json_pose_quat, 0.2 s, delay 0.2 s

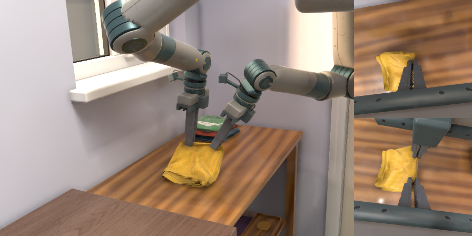R 383 -32 871, 53 0 -85, 0 -100 0, 8. L 474 -34 868, 14 0 -99, 0 -100 0, 3. Base. Camera -99 1024 1285, 48 -83 -27, -87 -49 -5
{"right": {"position": [0.383, -0.032, 0.871], "rotation": [0.001, 0.961, 0.002, 0.277], "gripper": 0.008}, "left": {"position": [0.474, -0.034, 0.868], "rotation": [0.002, 0.998, 0.000, 0.070], "gripper": 0.003}, "base": [0.000, 0.000, 0.000]}

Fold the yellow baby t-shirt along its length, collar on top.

{"right": {"position": [0.390, -0.036, 0.918], "rotation": [0.063, 0.957, 0.017, 0.282]}, "left": {"position": [0.481, -0.038, 0.915], "rotation": [0.063, 0.995, 0.004, 0.076], "gripper": 0.002}}
